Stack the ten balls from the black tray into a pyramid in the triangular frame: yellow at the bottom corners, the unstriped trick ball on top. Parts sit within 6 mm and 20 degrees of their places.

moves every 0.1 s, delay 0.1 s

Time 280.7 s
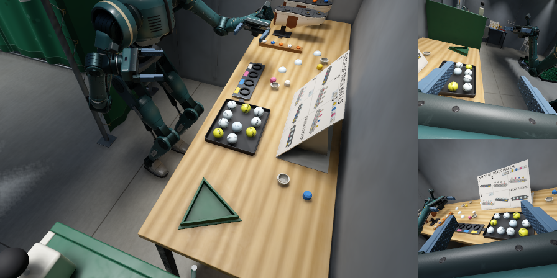C548 R459620443599507509508516402110e381681468 L540635520449507414414496551110e519666612

hold
B501498501
B503494503
B505488506
B508482509
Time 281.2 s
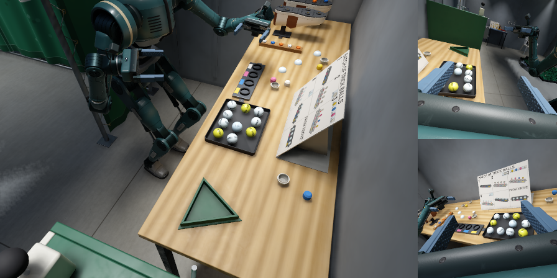C548 R460620442599507510508516402110e381681467 L540635519449507414414496551110e519666611

B511476511
B513472513
B514469514
B515466516
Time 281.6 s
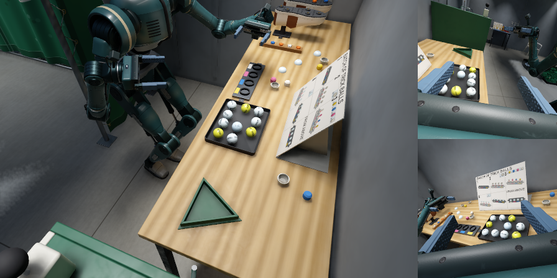C548 R463620431599507513512516402110e383681455 L540635511452507412412496547110e516666604

B515466516
B516466517
B515467516
B514469515
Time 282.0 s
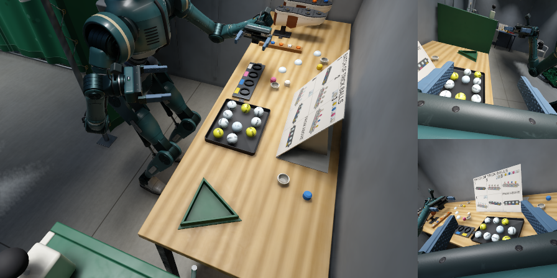C548 R467620417598507518517516403110e386681437 L540635501457507410410496543110e511666592

B512473513
B510477511
B508483508
B505489505
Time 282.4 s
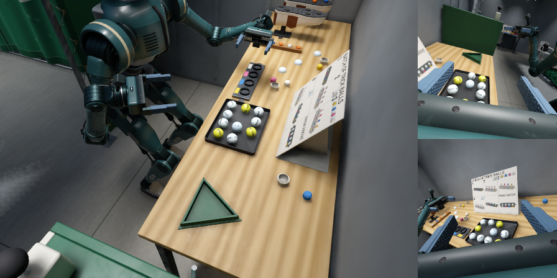C548 R471620406597507522521516403110e390681422 L541635493460507409408496540110e508666582

B503495503
hold
hold
hold
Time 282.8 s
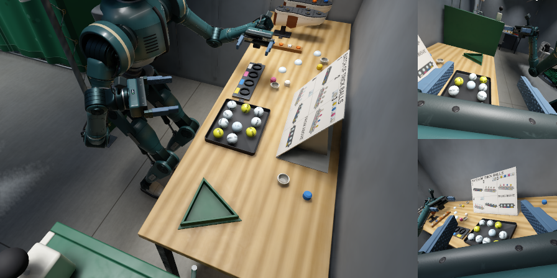C548 R472620404597507523521516404110e391681418 L541635492461507408408496539110e508666580

hold
hold
R511507508501499501494
R523514516503497502486
R530518520507494505500
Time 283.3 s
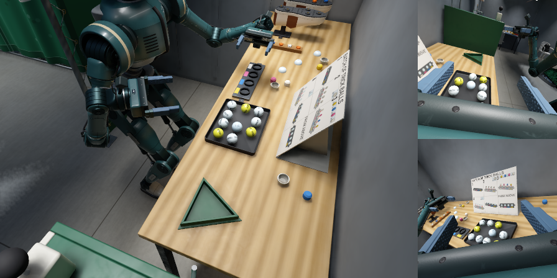C548 R474621406597507523522517404109e391681419 L541635492461507408408496539110e508666580

R532520522510491508489
R531520522509489511500
R530519521507489514493
R530520521504489515500
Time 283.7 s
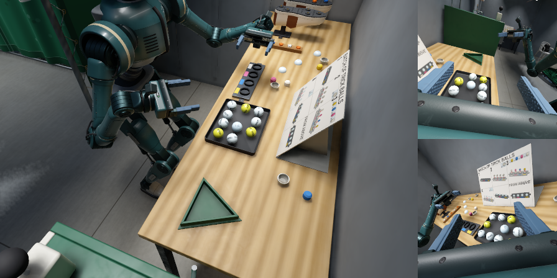C548 R487629415592514536531531410088e395681416 L541635492461507408408496539110e508666580

R530520520501490516493e525485475
R529520520498491517500e530483475
R528520519496493517493
R527520518493495517500
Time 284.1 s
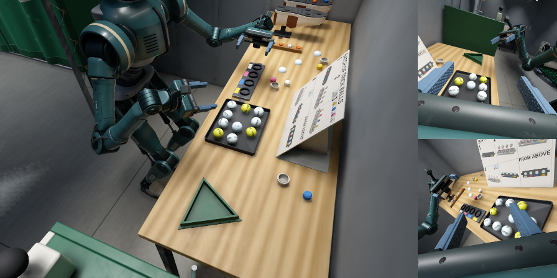C548 R501638424580533550536542416074e406674405 L541635492461507408408496539110e508666580

R527519516490496516494
R525518515488497514500
R524518514486498513495
R523518513485500512500
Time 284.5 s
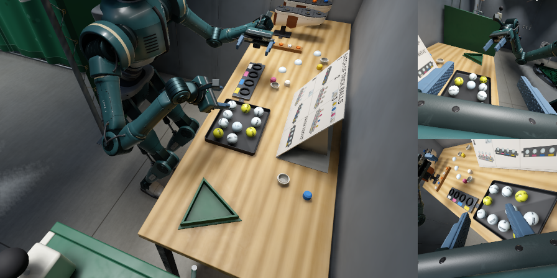C548 R513646431566557549532539413061e421666397 L541635492461507408408496539110e508666580

R522517512485501511495
R521517511484502510500
R520517510483503509500
R518517509483504507500
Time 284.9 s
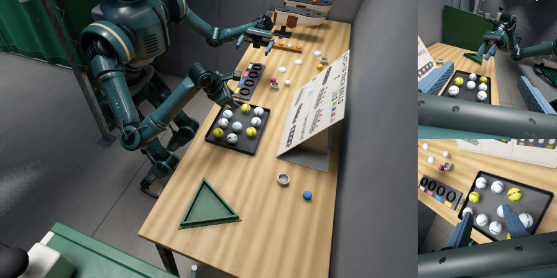C548 R523654436554577534525523406051e438659398 L541635492461507408408496539110e508666580

R518517508482505505500
R520521508482505504500
R522524508483505504500
R521527506488503502500e517502518
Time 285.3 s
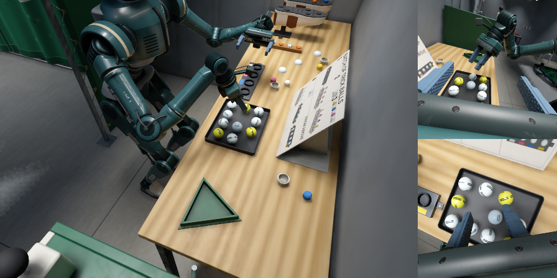C548 R532662440547588508517499402051e451654403 L541635492461507408408496539110e508666580

R519527504494502501500
R511519502498501500500
hold
hold
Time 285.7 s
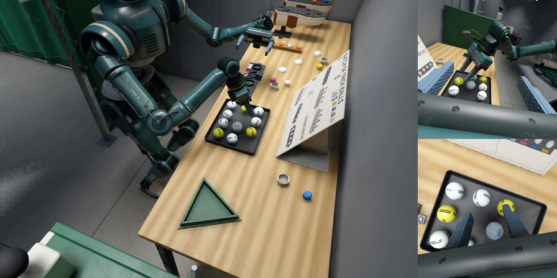C548 R539673442545589495514488402051e456655409 L541635492461507408408496539110e508666580

hold
R506513505
R512526509
R516534508
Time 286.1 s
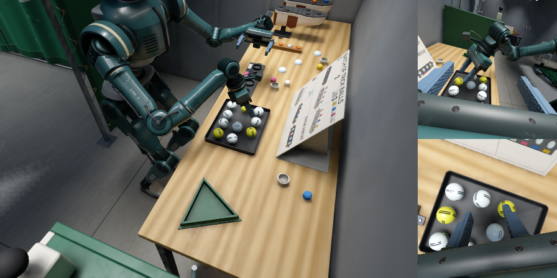C548 R540675442545589496514488402051e456656409 L541635492461507408408496539110e508666580

R517534504
R514529502
R510520500
R505510500
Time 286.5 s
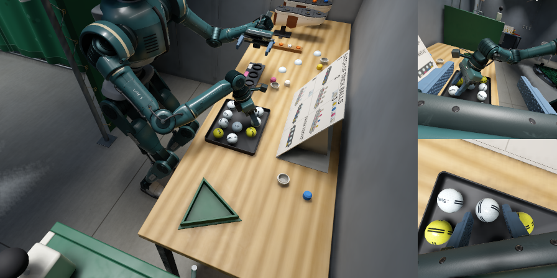C548 R547689444545589496514488402051e458659414 L541635492461507408408496539110e508666580

hold
hold
R500500499500500500486
hold
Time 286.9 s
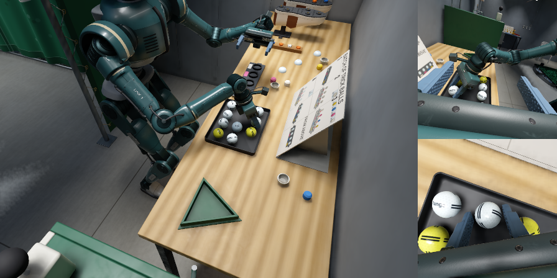C548 R548692444545589496514488402051e458660415 L541635492461507408408496539110e508666580

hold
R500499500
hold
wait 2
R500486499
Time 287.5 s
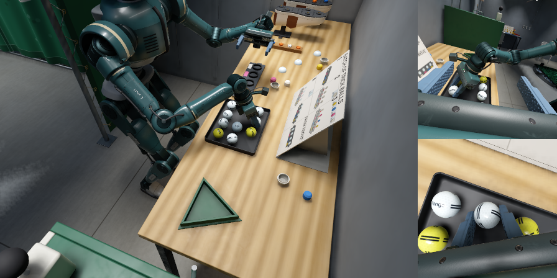C548 R548692444545589496514488402041e458659415 L541635492461507408408496539110e508666580

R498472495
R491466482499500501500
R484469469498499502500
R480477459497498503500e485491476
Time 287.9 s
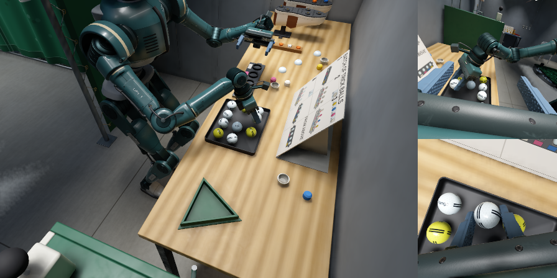C548 R547682441545589495514488402043e458656411 L541635492461507408408496539110e508666580

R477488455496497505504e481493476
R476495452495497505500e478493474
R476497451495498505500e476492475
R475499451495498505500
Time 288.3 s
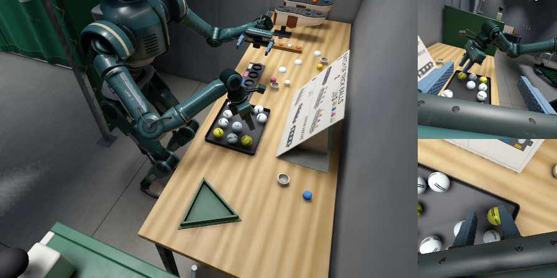C548 R537675422540591492519483403037e450652400 L541635492461507408408496539110e508666580

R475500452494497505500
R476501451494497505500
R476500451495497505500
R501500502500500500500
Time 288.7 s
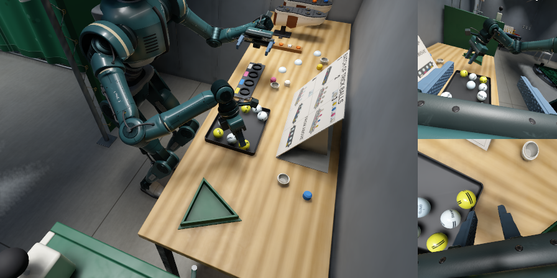C548 R525675401534593485524477406037e438648391 L541635492461507408408496539110e508666580

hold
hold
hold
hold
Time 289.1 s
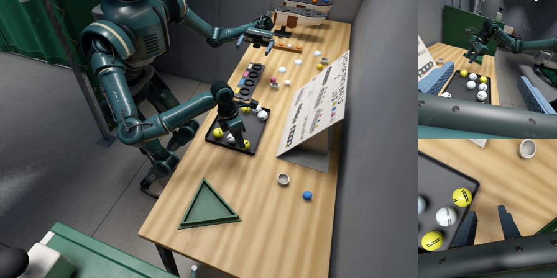C548 R526675401533593485524476406037e438648391 L542635492461507408408496539110e508666580

R496494507500500500514
R490489515
R484491526502502498500
R481497536504505497500
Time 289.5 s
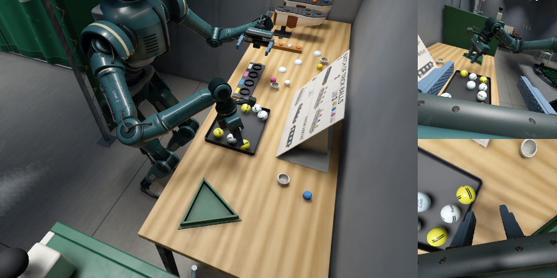C548 R523672404534593485524476406047e438647390 L541635492461507408408496539110e508666580

R481503540505506496500
R484509538505506496500
R493517526503504497500
R501522515502502499500
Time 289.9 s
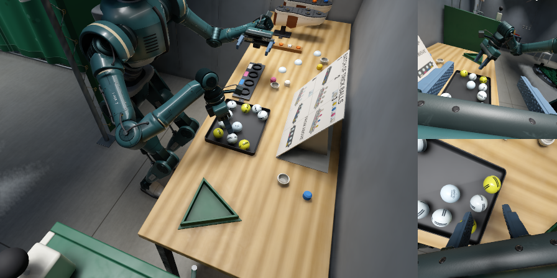C548 R516673420538592488515481403051e435652392 L541635492461507408408496539110e508666580

R503515506502501500500
R501506502
hold
hold
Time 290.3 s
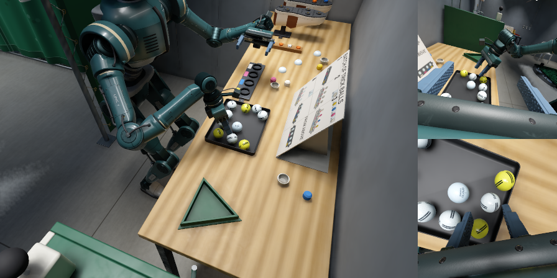C548 R516679424539591490513483402051e435656394 L541635492461507408408496539110e508666580

R503508496497495500500
R506516493495490501500
R507520494495490501500
R509521496497492501500
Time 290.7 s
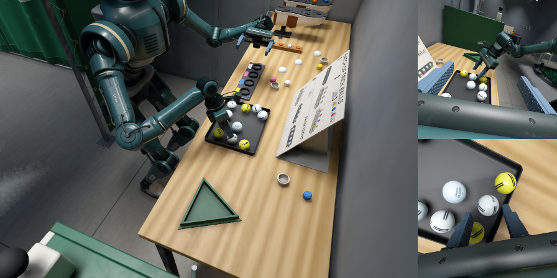C548 R518684422539591489522479405051e434656394 L541635492461507408408496539110e508666580

R508520497
R507516498499499500500
R504509500
Re499504503
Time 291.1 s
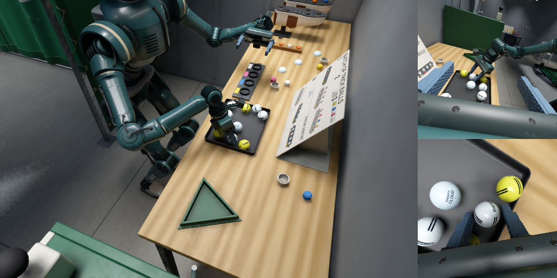C548 R521691421539591489527477407051e434657395 L541635492461507408408496539110e508666580

hold
R500499500500500500486
hold
hold
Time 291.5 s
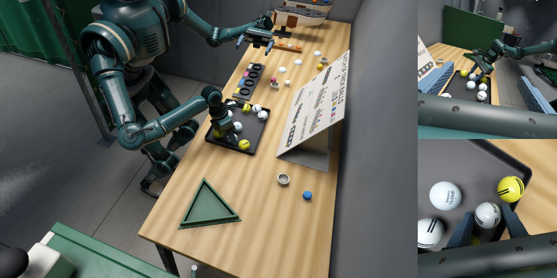C548 R521692421539591489527477407046e434658395 L541635492461507408408496539110e508666580

hold
hold
hold
R500487498
R499474495
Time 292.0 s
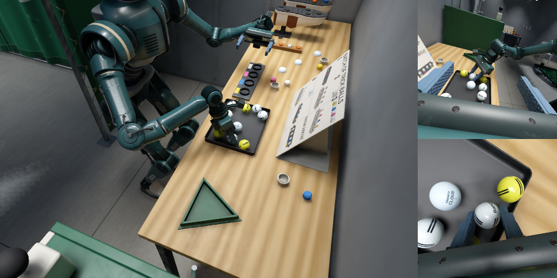C548 R521691421539591489527477407041e434658395 L541635492461507408408496539110e508666580

R495468484
R492470472498499502500
R489477462497499503500
R488485455497500504500
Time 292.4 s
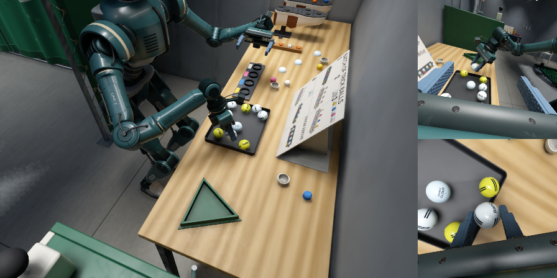C548 R519678413538592487528475407041e433652391 L541635492461507408408496539110e508666580

R486492452496500505500
R487496452496500504500
R487499452496500504500
R486500452496500504500
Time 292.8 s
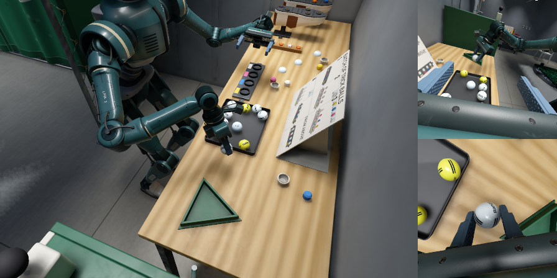C548 R512675392532593482530473409041e426645385 L541635492461507408408496539110e508666580

R487500453496499504500
R487501452496499504500
R487503452497500504500
R487504455497500504500
